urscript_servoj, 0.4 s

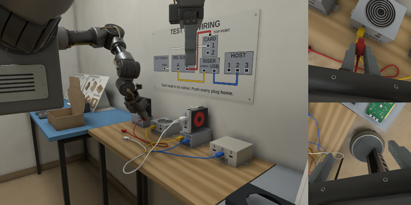R joints 147 45 -122 133 -73 35 -149, 380 -310 379, 0 0 -100, -64 -77 0, 110. L joints 99 15 -131 115 -68 -40 32, 543 216 102, 55 18 -82, 35 -94 2, 18. Torso joints 753. Camera 72 -671 375, 50 84 -19, 86 -51 -2
servoj([2.5707, 0.7931, -2.1371, 2.3159, -1.2709, 0.6162, -2.5967]) # right
rq_move(0) # right
servoj([1.7218, 0.2599, -2.2869, 2.0138, -1.1922, -0.6894, 0.5667]) # left
rq_move(214) # left
set_torso([0.753])

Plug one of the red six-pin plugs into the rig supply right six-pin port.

servoj([2.5728, 0.7941, -2.1372, 2.3153, -1.2722, 0.6177, -2.5984]) # right
servoj([1.5363, 0.3191, -2.1955, 1.9029, -1.0367, -0.9194, 0.1033]) # left
rq_move(255) # left
